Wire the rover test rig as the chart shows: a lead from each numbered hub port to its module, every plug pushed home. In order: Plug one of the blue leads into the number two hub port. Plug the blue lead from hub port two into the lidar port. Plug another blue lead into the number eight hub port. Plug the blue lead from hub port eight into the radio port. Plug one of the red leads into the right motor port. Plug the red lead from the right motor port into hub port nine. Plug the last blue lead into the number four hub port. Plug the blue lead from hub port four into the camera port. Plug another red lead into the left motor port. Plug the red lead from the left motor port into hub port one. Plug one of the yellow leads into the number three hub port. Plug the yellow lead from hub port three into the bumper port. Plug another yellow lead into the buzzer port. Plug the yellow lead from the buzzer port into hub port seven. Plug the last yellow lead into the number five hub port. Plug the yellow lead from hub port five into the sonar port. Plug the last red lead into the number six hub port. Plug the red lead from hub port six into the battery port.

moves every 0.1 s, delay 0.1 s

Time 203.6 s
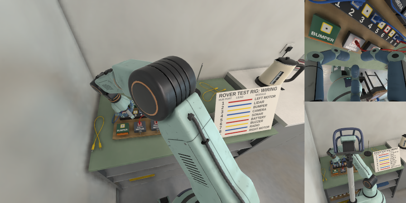C547 R468634348531595507593468517025t500479632i517510632m482510632e506536291

R544481484483471503500t500505497i493496496m507496496
R546483484483470503500t500501499i498499499m502499499
R544485485483471503500t500503499i496498498m504498498
R544486486483471504500t500498502i504502503m496502503
R546488488484471504500
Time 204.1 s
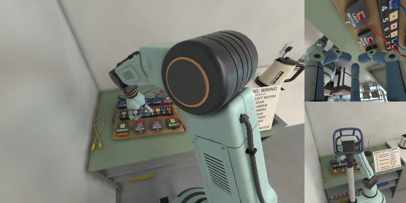C547 R493624339525597492566489574015t500483631i513508630m487508630e524521284

R547490491485472504500
R546494496486472504500t500499501
R545498501486472505500
R545502508486472505500
R544505513487473505500
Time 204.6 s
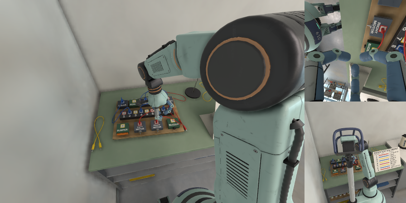C547 R515621337523595481523514596022t500481633i516509632m483509632e534517281

R545508517488472505500
R545509518489472506500
R546510519488471506500
R547511521488471506500
R546512522489471507500
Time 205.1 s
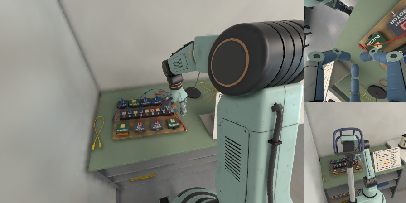C547 R543626348525593471464536586022t500481633i516509632m483509632e542523293

R544512521489471507500
R527507512493482504500
hold
R499500500
R499500500
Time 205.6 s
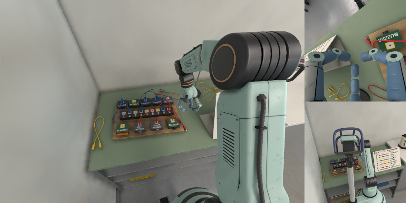C547 R555629354527591469440541569022t500481633i516509632m483509632e545527299

R499502502501500500500
R492510512503502502500
R484520521505505504500
R481525526506506504500
R481525527506506505500
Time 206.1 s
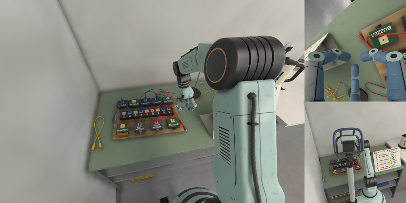C547 R549637362521594473443534574022t500481633i516509632m483509632e544532305

R481524526507506505500
R483523524507505504500
R489514515504503503500
R496504505
hold
